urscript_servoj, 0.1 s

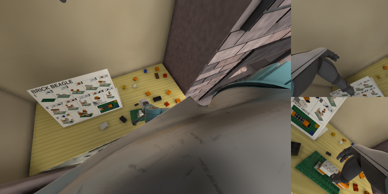R joints 1 29 -55 123 -23 -88 77, 296 -144 812, 0 0 -100, 95 -32 0, 54, tips 15 12 125, 25 81 126, 6 81 126. L joints 107 -5 -56 63 50 -107 54, 542 -30 1323, 0 0 -100, -100 0 0, 96, tips 15 12 123, 21 -106 124, 4 -106 125. Torso joints 379. Base. Camera 100 -34 1416, 40 -25 -88, -53 -85 0
servoj([0.0150, 0.5059, -0.9563, 2.1432, -0.4004, -1.5391, 1.3496]) # right
rq_move(110) # right
set_thumb([0.015, 0.012, 0.125]) # right
set_index([0.025, 0.081, 0.126]) # right
set_middle([0.006, 0.081, 0.126]) # right
servoj([1.8657, -0.0842, -0.9742, 1.1019, 0.8764, -1.8700, 0.9447]) # left
rq_move(0) # left
set_thumb([0.015, 0.012, 0.123]) # left
set_index([0.021, -0.106, 0.124]) # left
set_middle([0.004, -0.106, 0.125]) # left
set_torso([0.379])
set_base([0.000, 0.000, 0.0000])

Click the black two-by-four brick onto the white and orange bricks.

servoj([0.0125, 0.6096, -0.8914, 2.1861, -0.3104, -1.4787, 1.3254]) # right
rq_move(103) # right
set_thumb([0.015, 0.010, 0.124]) # right
set_index([0.024, 0.082, 0.125]) # right
set_middle([0.006, 0.083, 0.126]) # right
servoj([1.8660, -0.0851, -0.9745, 1.1006, 0.8762, -1.8697, 0.9445]) # left
